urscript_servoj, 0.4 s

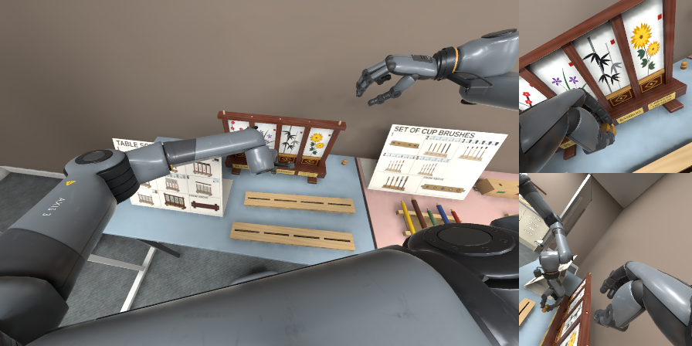R joints 35 115 -59 92 7 66 77, 499 -401 453, 24 43 -87, 44 75 49, 31, tips 17 23 124, 26 70 124, 6 70 124, -13 40 67. L joints 70 21 -80 81 -141 54 -101, 523 -162 148, -2 -20 -98, -97 25 -3, 11, tips 16 -32 123, 25 -60 125, 6 -60 124, -14 -43 57. Torso joints 759. Base. Head -12 55. Camera 121 -14 722, 56 -12 -82, -21 -98 0
servoj([0.6188, 1.9999, -1.0374, 1.6113, 0.1224, 1.1477, 1.3356]) # right
rq_move(174) # right
set_thumb([0.017, 0.023, 0.124]) # right
set_index([0.026, 0.070, 0.124]) # right
set_middle([0.006, 0.070, 0.124]) # right
set_ring([-0.013, 0.040, 0.067]) # right
servoj([1.2274, 0.3690, -1.3978, 1.4215, -2.4674, 0.9359, -1.7698]) # left
rq_move(225) # left
set_thumb([0.016, -0.032, 0.123]) # left
set_index([0.025, -0.060, 0.125]) # left
set_middle([0.006, -0.060, 0.124]) # left
set_ring([-0.014, -0.043, 0.057]) # left
set_torso([0.759])
set_base([0.000, 0.000, 0.0000])
set_head([-0.2082, 0.9602])

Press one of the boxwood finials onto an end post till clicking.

servoj([0.6190, 2.0017, -1.0371, 1.6139, 0.1220, 1.1458, 1.3360]) # right
set_index([0.026, 0.071, 0.124]) # right
servoj([1.3010, 0.5423, -1.3117, 1.4858, -2.2878, 1.0196, -1.8087]) # left
rq_move(255) # left
set_thumb([0.018, -0.043, 0.120]) # left
set_index([0.024, -0.052, 0.123]) # left
set_middle([0.006, -0.056, 0.122]) # left
set_base([0.000, 0.000, -0.0006])
